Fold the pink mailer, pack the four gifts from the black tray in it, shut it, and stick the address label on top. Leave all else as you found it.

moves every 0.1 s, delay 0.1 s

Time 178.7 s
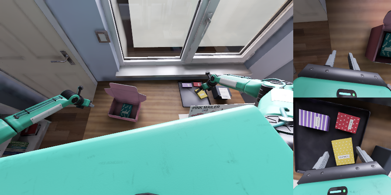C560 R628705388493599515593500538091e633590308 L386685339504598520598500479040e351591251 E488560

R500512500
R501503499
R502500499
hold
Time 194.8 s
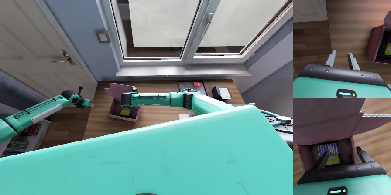C560 R476686340505596529598501481093e563624320 L387685339504598520598500479040e352591251 E488560

R562493477488500501500e562493491
R562493476489500502500e563489489
R562493479488500502500
R563493483487500502500
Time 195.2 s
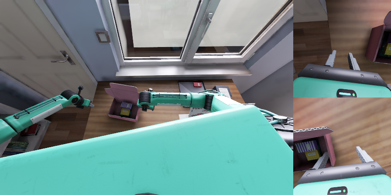C560 R502682331502599513598500481093e590621317 L387685339504598520598500479040e351591251 E488560

R561494497491500502500
R557497518498499500500
R550499536503498499500e535472497
R541500548506498499500
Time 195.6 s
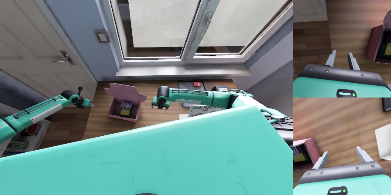C560 R527681335500600505598500483093e614612311 L386685339504598520598500479040e351591251 E488560

R536502554507498499500
R534502556507497499500
R534501554507497499500
R536500554508498499500
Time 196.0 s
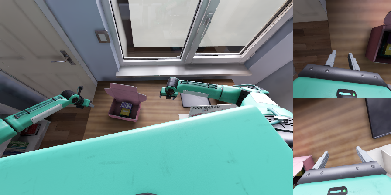C560 R542682358501599515599501487093e622603311 L386685339504598520598500479040e351591251 E488560

R539501551508498499500e508487503
R543502547507498499500e509487501
R548501543507498499500e510488498
R551502536506498499500e511489495
